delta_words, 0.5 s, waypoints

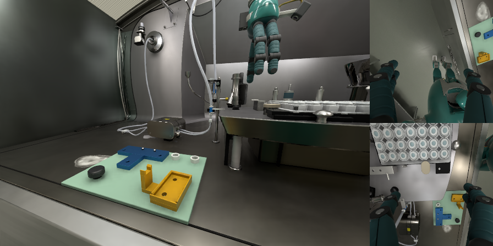R 174 -57 319, 1 100 -1, -29 -1 -96, 126, tips 0 -72 146, 12 72 147, -12 72 146. L -338 -158 -22, 0 100 0, 71 0 71, 126, tips 0 75 145, 12 -74 147, -12 -74 147. Base. Head -45 12. Camera 1090, 0 21 98, 100 0 0

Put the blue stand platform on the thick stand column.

R left 136 down 30 near 20 tipleft 1 close 1t500499499i500501500m500500500 L right 0 B500500500
